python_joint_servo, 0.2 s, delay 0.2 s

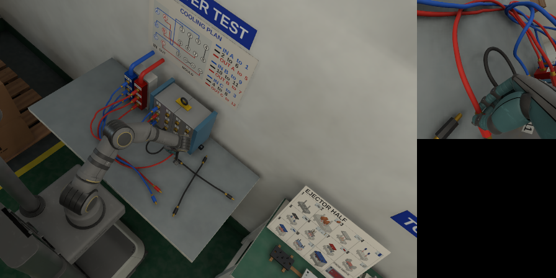R joints -12 52 -36 89 -115 -61 25, 534 -50 59, 29 -22 -93, -11 96 -26, 7, tips 14 29 105, 18 48 106, 4 50 105. Torso joints 576. Base. Camera -75 -430 1392, 50 19 -84, 61 -77 19
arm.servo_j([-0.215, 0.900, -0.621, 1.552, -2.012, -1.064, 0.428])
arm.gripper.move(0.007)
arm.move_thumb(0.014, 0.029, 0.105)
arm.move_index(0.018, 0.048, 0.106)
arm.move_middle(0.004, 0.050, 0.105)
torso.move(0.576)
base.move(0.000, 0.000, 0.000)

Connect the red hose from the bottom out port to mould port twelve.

arm.servo_j([-0.198, 0.884, -0.593, 1.574, -1.942, -0.996, 0.338])
arm.gripper.move(0.000)
arm.move_thumb(0.014, 0.046, 0.099)
arm.move_index(0.017, 0.035, 0.101)
arm.move_middle(0.004, 0.044, 0.103)
